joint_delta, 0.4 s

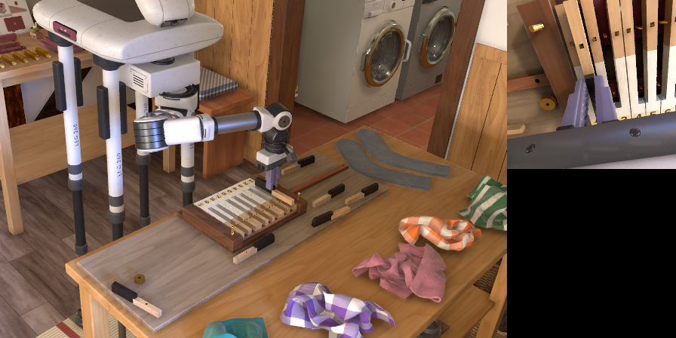R joints 56 108 -78 125 -68 89 71, 608 70 92, 0 0 -100, 1 -100 0, 10. Torso joints 578. Base. Camera 1625 -1131 1043, -58 64 -50, 71 70 7

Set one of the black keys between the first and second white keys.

R499492482508483488504497 B500500500
